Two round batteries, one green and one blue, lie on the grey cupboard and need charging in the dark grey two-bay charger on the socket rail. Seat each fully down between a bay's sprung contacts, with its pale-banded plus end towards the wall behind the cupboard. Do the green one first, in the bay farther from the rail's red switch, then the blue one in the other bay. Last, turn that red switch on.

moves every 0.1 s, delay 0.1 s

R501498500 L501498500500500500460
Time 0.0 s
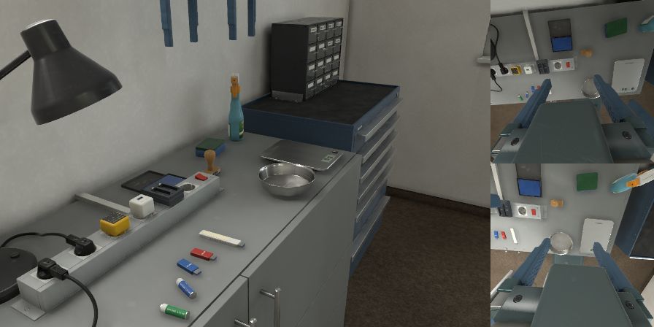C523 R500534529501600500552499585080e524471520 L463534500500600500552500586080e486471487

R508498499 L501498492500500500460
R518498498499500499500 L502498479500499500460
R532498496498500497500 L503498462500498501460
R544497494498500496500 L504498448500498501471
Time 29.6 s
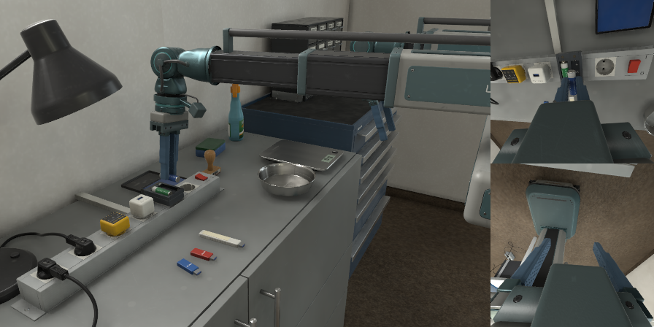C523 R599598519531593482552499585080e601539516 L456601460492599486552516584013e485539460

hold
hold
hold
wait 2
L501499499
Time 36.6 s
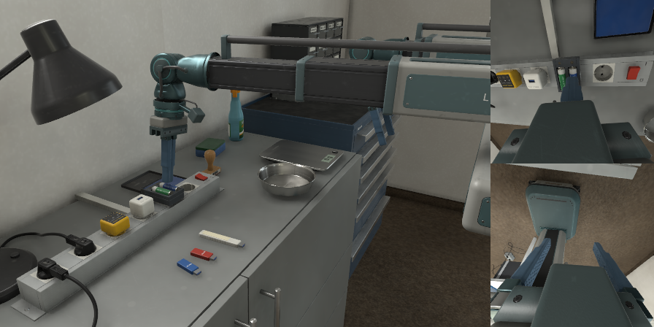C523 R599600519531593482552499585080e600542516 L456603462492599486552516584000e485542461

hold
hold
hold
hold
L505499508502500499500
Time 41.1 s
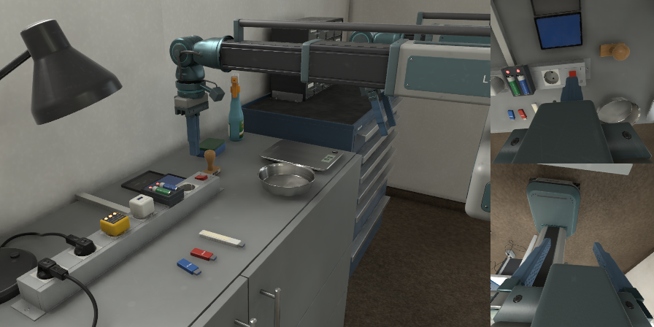C523 R599593519532593481552499585080e600536517 L469598489500600500552500585000e491536477

hold
R500500500
hold
L501499500
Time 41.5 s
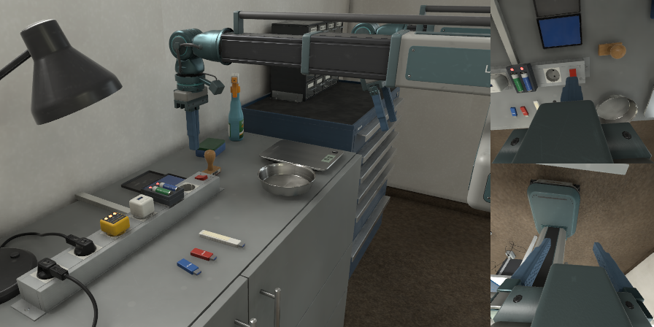C523 R599591518531593482552499585080e601532516 L468595489500600500552500585000e491532477

L501499500500500500540
L508499496500500500540
L519499489501500500540
L533498481501500500540
L544498475500500500540
L544499476500500500540
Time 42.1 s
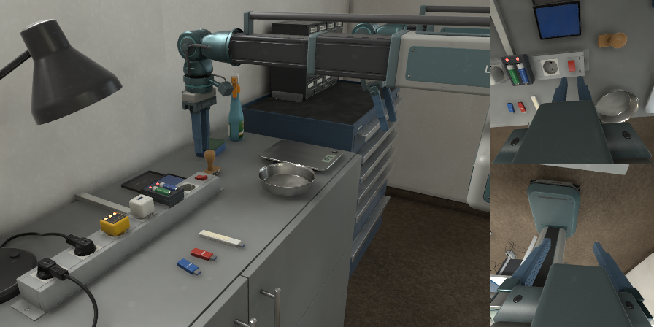C523 R599591518531593482552499585080e601532516 L478595483500600500552500585032e504532470

L534499481500500500540
L519499489
L508499496
L502499499
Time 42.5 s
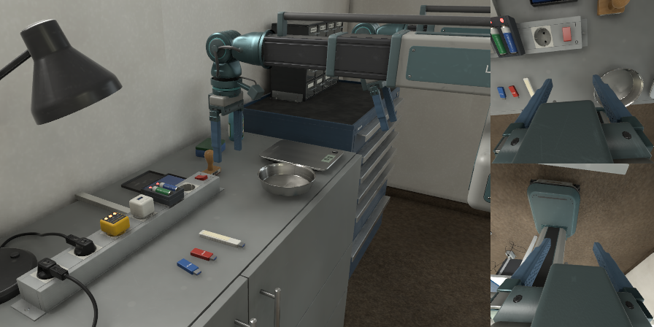C523 R599591518531593482552499585080e601532516 L490595477500600500552500585079e513532465

hold
hold
hold
hold
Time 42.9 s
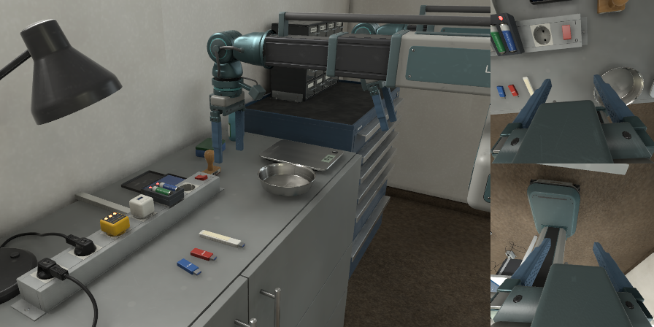C523 R599591518531593482552499585080e601532516 L490595477500600500552500585079e513532465

hold
hold
hold
hold
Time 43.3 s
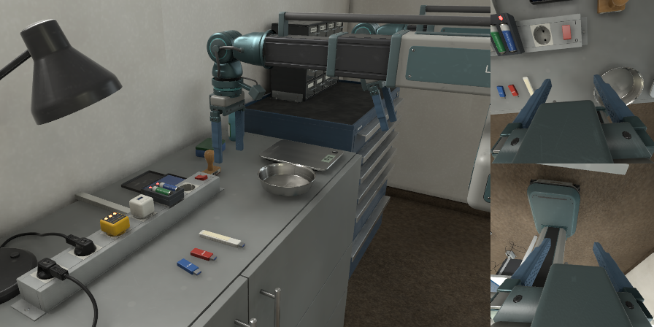C523 R599591518531593482552499585080e601532516 L490595477500600500552500585079e513532465

done
